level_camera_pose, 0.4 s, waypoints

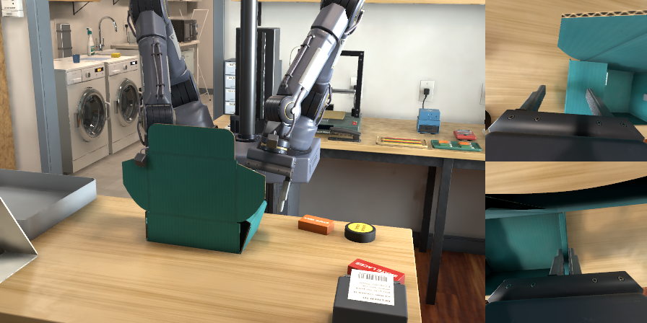R -199 485 1271, 0 100 1, -96 0 27, 8. L 52 442 1193, -20 95 -25, -96 -13 26, 80. Base. Camera 549, 0 28 96, 100 -1 0
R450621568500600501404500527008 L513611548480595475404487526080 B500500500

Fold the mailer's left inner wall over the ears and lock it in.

R450622568500600501404500527000 L503617551466589470407473526053 B501500500
